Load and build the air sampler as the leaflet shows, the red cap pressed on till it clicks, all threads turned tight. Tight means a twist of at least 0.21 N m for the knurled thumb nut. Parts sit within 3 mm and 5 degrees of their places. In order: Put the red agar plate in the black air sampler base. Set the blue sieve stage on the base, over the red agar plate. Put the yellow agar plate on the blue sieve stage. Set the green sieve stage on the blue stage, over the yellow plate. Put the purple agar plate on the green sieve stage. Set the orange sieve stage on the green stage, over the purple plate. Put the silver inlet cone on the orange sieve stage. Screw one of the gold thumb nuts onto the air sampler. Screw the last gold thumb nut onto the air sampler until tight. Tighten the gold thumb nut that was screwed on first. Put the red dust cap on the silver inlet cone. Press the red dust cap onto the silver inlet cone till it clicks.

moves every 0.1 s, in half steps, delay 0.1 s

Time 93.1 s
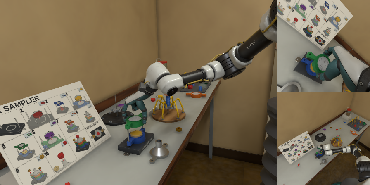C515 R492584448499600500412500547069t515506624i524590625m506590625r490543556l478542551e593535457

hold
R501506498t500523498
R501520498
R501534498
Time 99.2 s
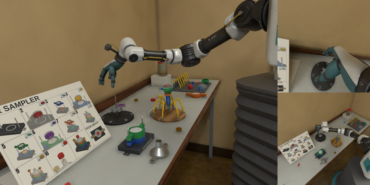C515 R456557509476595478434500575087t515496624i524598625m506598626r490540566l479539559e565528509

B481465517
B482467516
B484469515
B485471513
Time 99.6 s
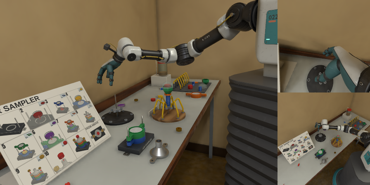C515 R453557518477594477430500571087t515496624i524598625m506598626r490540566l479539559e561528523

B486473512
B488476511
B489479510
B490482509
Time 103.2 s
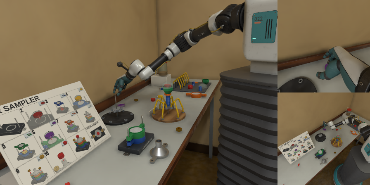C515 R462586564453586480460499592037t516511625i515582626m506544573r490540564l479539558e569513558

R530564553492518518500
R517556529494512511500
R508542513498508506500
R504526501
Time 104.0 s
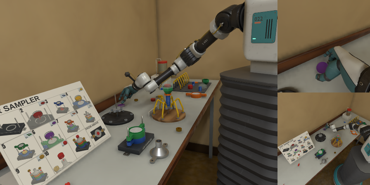C515 R466602574441579483472500596049t516503624i515590625m506543574r490540566l479539560e577534551

hold
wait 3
R501502498
R501512498
R501520496
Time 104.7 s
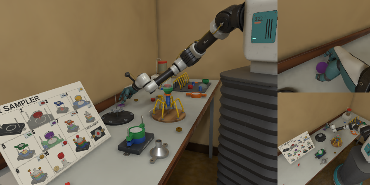C515 R466603575441579483472500596049t516503624i515590625m506543574r490540566l479539560e577535550

R503524497
R501522496
R503518497
hold
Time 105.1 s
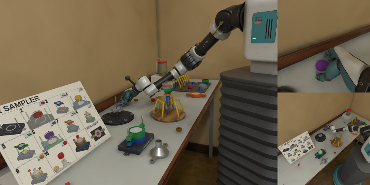C515 R466608574441579483472500596049t516503624i515590625m506543574r490540566l479539560e576540546

R501500498
Rt499500500
Rt499512500i500487500
hold
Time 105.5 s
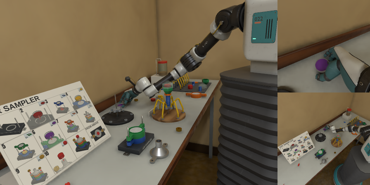C515 R466609574441579483472500596049t516503624i515590625m506543574r490540566l479539560e576541545

Ri500487500
Rt499509500i500495500
Rt499501500i500498500
Rt500506499i501493499m500500498r500500498l500500498
Rt500511498i501487498m500500497r500500497
Rt500513498i501486498m500500497l501500497
Rt500515498i501485498m500500497r500500497
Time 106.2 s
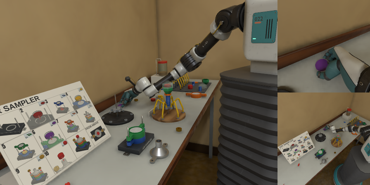C515 R466609574441579483472500596033t516512624i516577625m506544573r490540565l479539558e576541545

Rt500515499i501485498m500500497r500500497l501501497
Rm500500497
Rm500500497r500500497l500500498
Rt500515498m500500497r500500497l500500498
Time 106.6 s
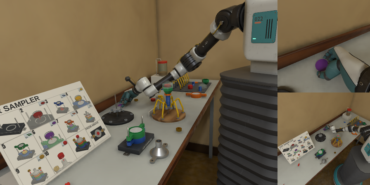C515 R466609574441579483472500596032t516513624i515577625m506544568r490540561l479540555e576541545

R503496499
R503486499m500500497r500501497l500501498
R501472496
R497450490
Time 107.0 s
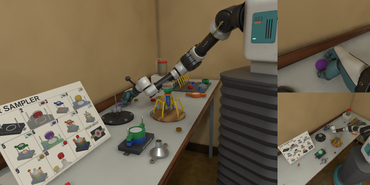C515 R467608575441579483472500596032t515513624i515577625m506544565r490540558l479540553e576541546

R494436481499504502500m500501498r499501499l500501499
R483426458499508502500
R475426436499514502500
R474420421499518502500r500502499
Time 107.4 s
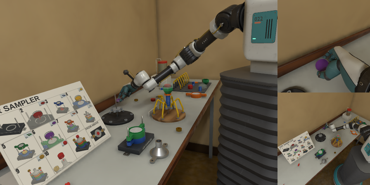C515 R464596569440578485475500597032t515513624i515577625m506545563r490541557l478541551e576532552

R480416417499520502500
R488412418500518500500
R498410421500518500500
R507408424501516498500
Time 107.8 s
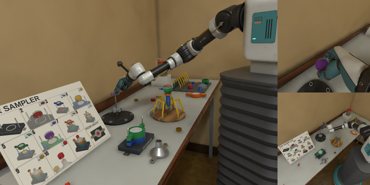C515 R460580554437578492488500599032t515513624i515577625m506545563r490543556l478541551e572529552

R516410429501516498500
R522416438501514498500
R523424446501512498500
R520442460501508498500
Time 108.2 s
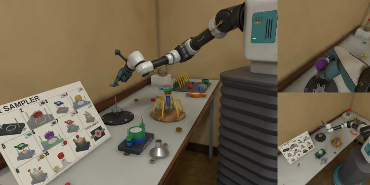C515 R463563541438578499499500600032t515513624i515577625m506545563r490543556l478541551e567528550

R513462475501506498500
R506482487
hold
hold
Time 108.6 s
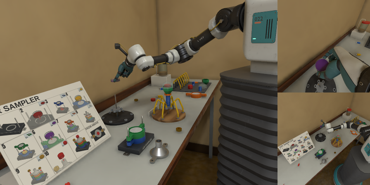C515 R466557537439579502502500600032t515513624i515577625m506545563r490543556l478541551e565529548

hold
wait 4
B500503500
B499512500
R502496494 B499524501
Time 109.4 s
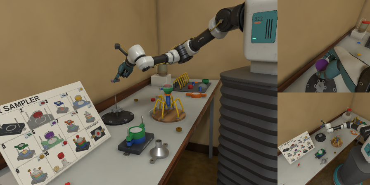C515 R466557536439579502502500600032t515513624i515577625m506545563r490543556l478541551e565529548

B498536501
B498547501
B497555501
B497560502
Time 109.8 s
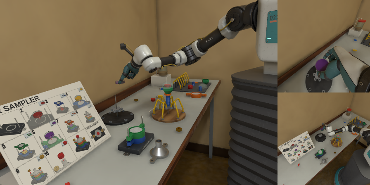C515 R475557521438579501502500600032t515513624i515577625m506545563r490543556l478541551e573530535

B497561502
B497560502
B497556501
B497548501
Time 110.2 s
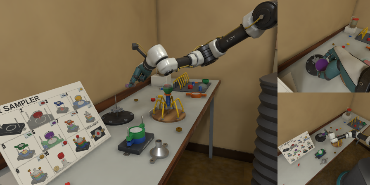C515 R490557498438579501502500600032t515513624i515577625m506545563r490543556l478541551e587530513

B498540501
B499529501
B499517500
hold
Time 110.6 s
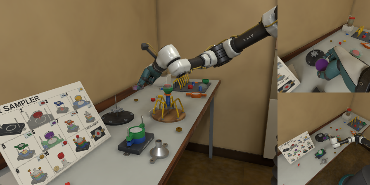C515 R498557484438579501501499600032t515513624i515577625m506545563r490543556l478541551e597530498

R499500504498500499500
hold
hold
hold
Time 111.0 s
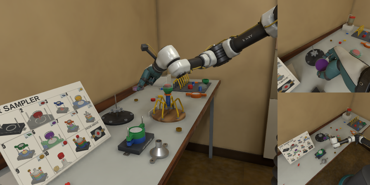C515 R498558486439579500501501600032t515513624i515577625m506545563r490543556l478541551e598529497

hold
hold
Rt502515498
hold
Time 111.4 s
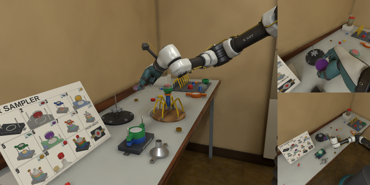C515 R499557484439579501501500600032t515513624i515577625m506545563r490543556l478541551e598529497

hold
hold
R502500488500502500500
R502508477500504500500
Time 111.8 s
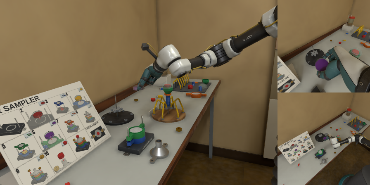C515 R498557485439579501501500600032t516513624i515577625m506545563r490543556l478541551e598529497

R500522456500510500500
R499532436502514501500
R498544415502520501500
R497548404502522501500
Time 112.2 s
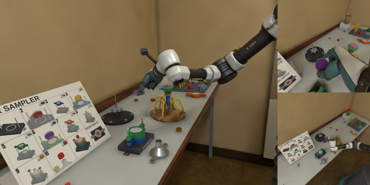C515 R498562476439579505509500600032t516513624i515577625m506545563r490543556l478541551e597546481

R499552398500522500500
R500552401500522500500
R498552408501520503500t500515498
R494550420501518503500
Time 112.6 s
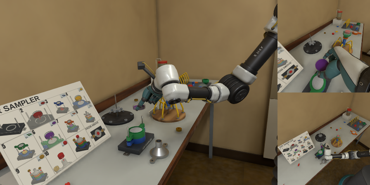C515 R497573456441579515524500597032t516513624i515577625m506545563r490543556l478541551e594558449

R489550447499512502500
R484546473500508500500
R485536495
R487524502
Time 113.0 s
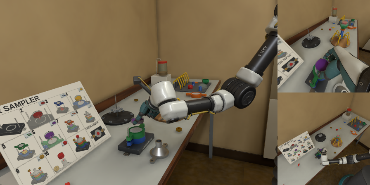C515 R494584447442579520532499595032t516513624i515577625m506545563r490543556l478541551e591557434

R492514504
R497506503
hold
hold
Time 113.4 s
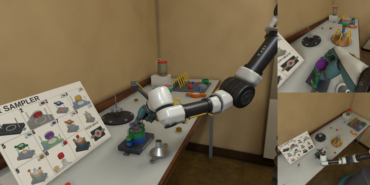C515 R492587448442579520532500595032t516513624i515577625m506545563r490543556l478541551e590556433

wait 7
R504494501
hold
hold
hold
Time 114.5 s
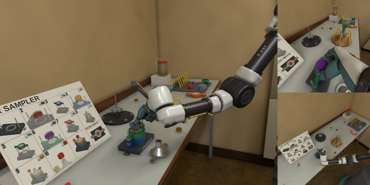C515 R493587448442579520532500595032t516513624i515577625m506545563r490543556l478541551e590556433

R503504499
R503512499
R503518499
R502516501t499514498
R502514501
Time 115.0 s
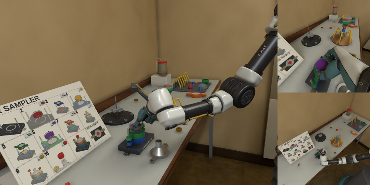C515 R492589448442579520532499595032t516513624i515577625m506545563r490543556l478541551e590557433

R503510499
R504504499
hold
hold
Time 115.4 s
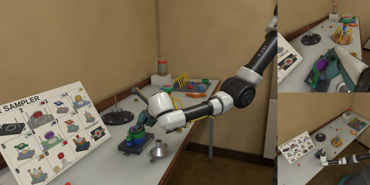C515 R492592448442579520532500595032t515513624i515577625m506545563r490543556l478541551e590557432

R503496499
Rt501511499i501488498
Rt500504500i500496500
Rt500499500i500501500
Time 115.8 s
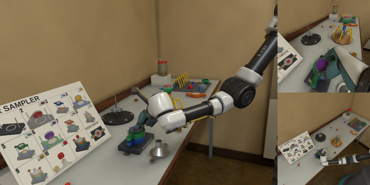C515 R493592448442579520532500595033t515513624i515577625m506545563r490543556l478541551e590557432

Rt500497500i500503500
Rt500495500i500505500
Rt500492500i500510500m500499505r500498504l500499502
Rt500495500i500508500m500498507r500499503l501498505
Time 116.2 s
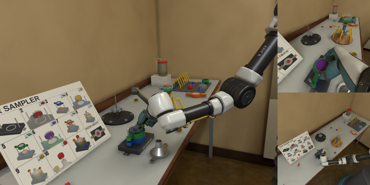C515 R493592448442579520532500595037t515510624i515580625m506545563r490543556l478541551e590557432

Rt500498500i500504500m500498508r500498507l500499504
R503494499m500500506r500500504
R504484499m500501504r500500504l500500502
R507468498m500501503r500500502
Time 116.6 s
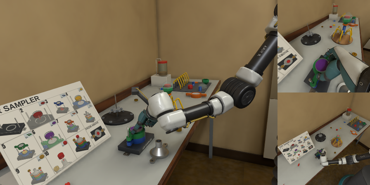C515 R493592448442579520532500595044t515506624i515587626m506543571r490541562l478540556e590557432

R508442503r500500502
R505420510499498497500r500500502l500500502
R489410538496494488500r500500502
R473412565493490478500r500499501
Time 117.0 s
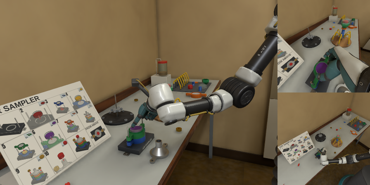C515 R493583449442579519531500595045t515506624i515587626m506543574r490541564l478540557e590557434

R460416586493486472500r500499501l501500501
R459420587493486470500
R461424584495486473500
R466432575496488475500l500499501
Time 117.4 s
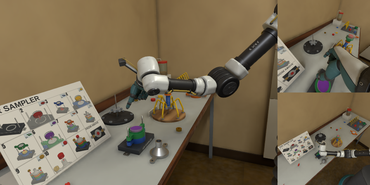C515 R487567464455589511523500597044t515506624i515587626m506544574r490540566l479540559e579547445

R477448555498490482500
R486464533498494489500
R497482516
hold
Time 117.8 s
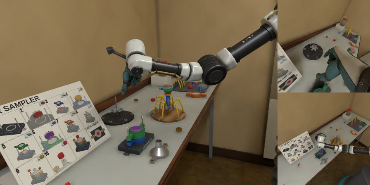C515 R481557475467594505516500599044t515506624i515587626m506544574r490540566l478539560e571536450

hold
R503496499
hold
B500499497
B500497489
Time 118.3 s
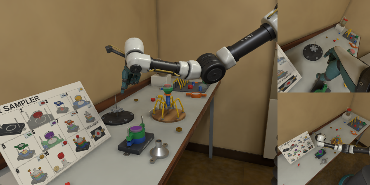C515 R481557476468595505516500599044t515506624i515587626m506544574r490540566l478539560e570535450

B500493476
B500489463
B500486452
B500483443
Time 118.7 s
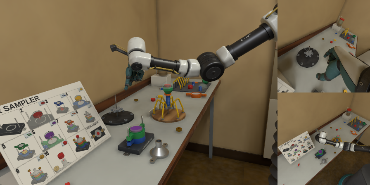C515 R486557494468595508525500597044t515506624i515587626m506544574r490540566l478539560e572535458

B499481434
B499480429
B499479426
B499478423
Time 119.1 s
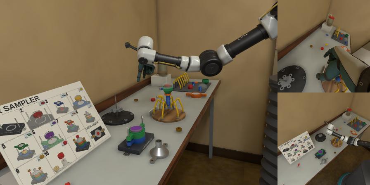C515 R505557536471595514544500590044t515506624i515587626m506544574r490540566l478539560e582535482

B499478424
B500478427
B500480432
B499483439
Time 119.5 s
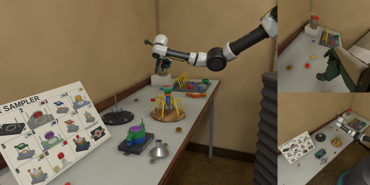C515 R536557577475595520563500578044t515506624i515587626m506544574r490540566l478539560e598535507

B499485449
B500488459
B500492470
B500496483
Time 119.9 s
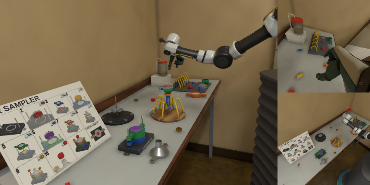C515 R561557599478595524573500568044t515506624i515587626m506544574r490540566l478539560e613535522

hold
hold
hold
hold
